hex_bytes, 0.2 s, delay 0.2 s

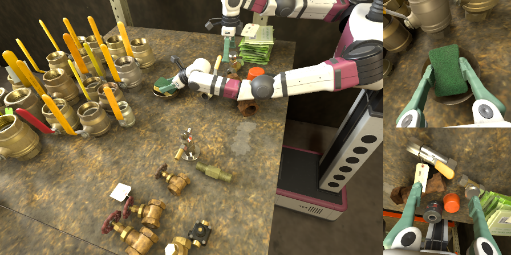R 116 513 876, 0 100 0, 34 0 94, 100. L -158 624 824, -73 58 36, 44 0 90, 49. Camera 677, -6 74 67, 100 8 0

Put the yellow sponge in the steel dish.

8008008008008008000007F57F8804800800800851
